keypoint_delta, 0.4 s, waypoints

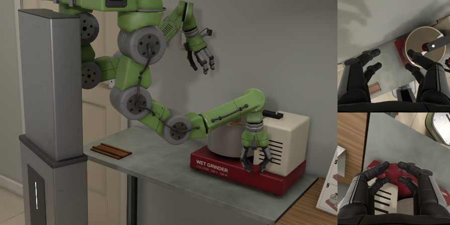R 334 661 1503, 13 99 8, -97 12 19, 16, tips 20 -16 145, 18 17 145, -18 15 145, -18 -16 145. L 158 384 1883, 37 91 21, 49 0 -87, 58, tips 19 37 146, 18 -38 147, -18 -37 147, -18 37 147. Base. Camera 784, 1 30 95, 100 -3 0

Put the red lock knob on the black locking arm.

R513431450525483544559491509t498533480i500455468m500456469r500544470 L500500500497501504502500496t500501500i500500500m500500500r500500500 B500500500
